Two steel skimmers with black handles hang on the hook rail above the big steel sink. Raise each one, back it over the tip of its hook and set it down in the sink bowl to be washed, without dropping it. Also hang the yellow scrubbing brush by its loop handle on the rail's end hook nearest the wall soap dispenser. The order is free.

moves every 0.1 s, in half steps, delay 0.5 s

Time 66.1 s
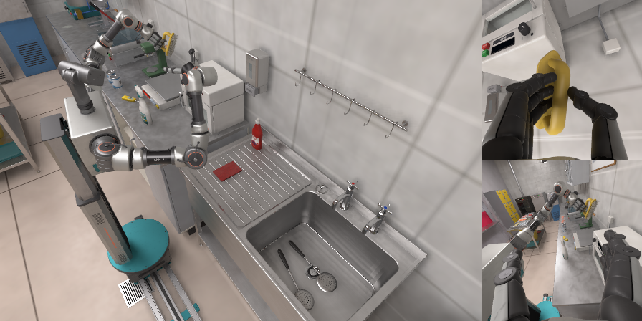C545 R427664571439518577579512560126t500425645i523574647m500574647r477574647e448726483 L374690709567568531476480595018t500518644i523484647m500482646r477487646e271703679

B513463427
B516462423
B517462421
B519463421
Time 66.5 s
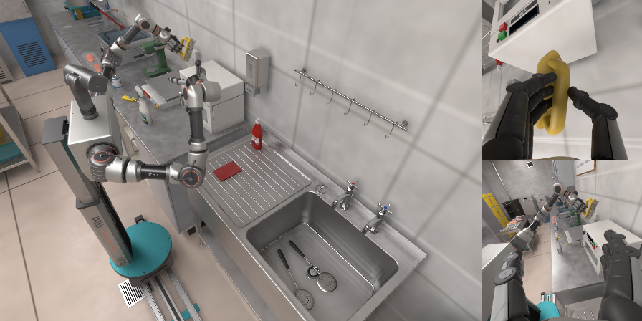C545 R440664543451518585587512547126t500425645i523574647m500574647r477574647e447726456 L409690688570568521491480598018t500518644i523484647m500482646r477487646e299703675

B522466423
B523469427
L499500504499500499500t500480491i500514494 B523472431
B522476437
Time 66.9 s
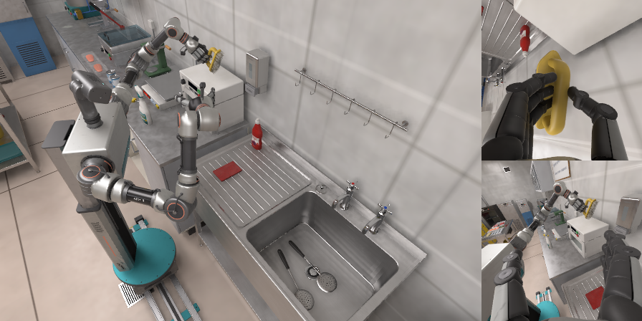C545 R453664501472518594596512527126t500425645i523574647m500574647r477574647e441726416 L456690649573568504513480597018t500518644i523484647m500482646r477487646e344703661

B520480444
B517484453
B514487462
B511491472
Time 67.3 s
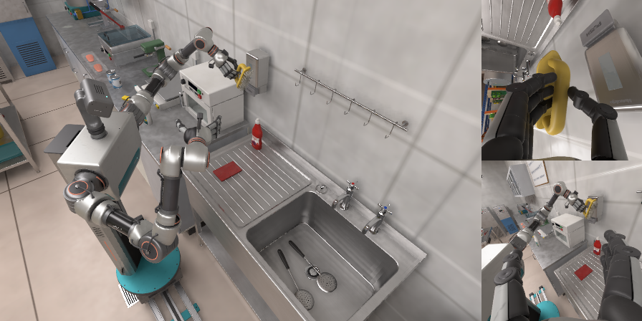C545 R460664457494518598599512504126t500425645i523574647m500574647r477574647e428726377 L496690601572568488535480591018t500518644i523484647m500482646r477487646e391703638

B507496483
hold
hold
hold
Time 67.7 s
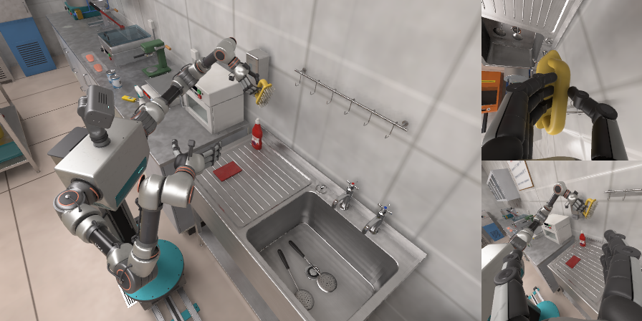C545 R461664427510517598599512488126t500425645i523574647m500574647r477574647e415726352 L519690563569568476549480585018t500518644i523484646m500482646r477487646e423703616

hold
hold
hold
hold
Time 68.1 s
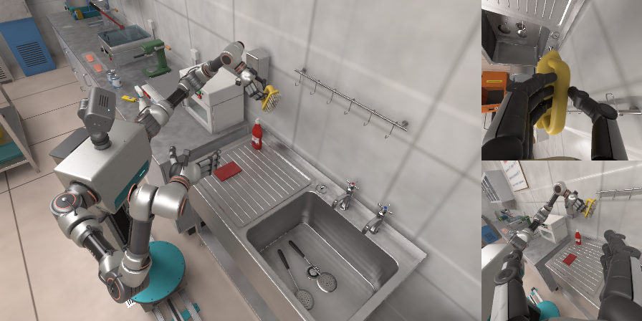C545 R461664420514518597598512484126t500425645i523574647m500574647r477574647e410726345 L525690554568568473553480583018t500518644i523484646m500482646r477487646e433703608

hold
hold
hold
hold
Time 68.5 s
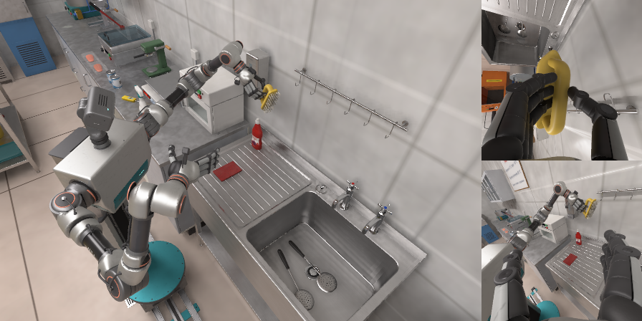C545 R460664421514518597598512484126t500425645i523574647m500574647r477574647e410726345 L524690555568568473553480583018t500518644i523484646m500482646r477487646e433703609

R501504499 L501502499
R500506500 L500506500
Re500504500 Le500506500
hold
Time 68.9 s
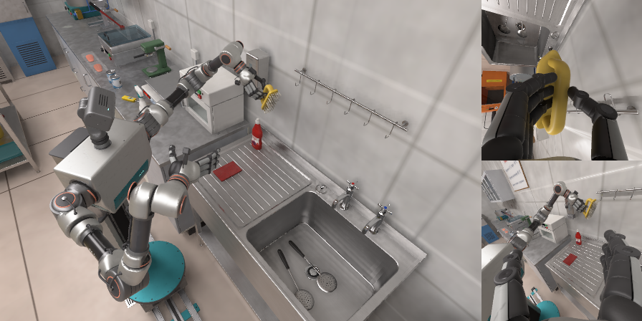C545 R460664421514518597598512484126t500425645i523574647m500574647r477574647e410726345 L524690555568568473553480583018t500518644i523484646m500482646r477487646e433703608

hold
hold
hold
L520502513501496501500
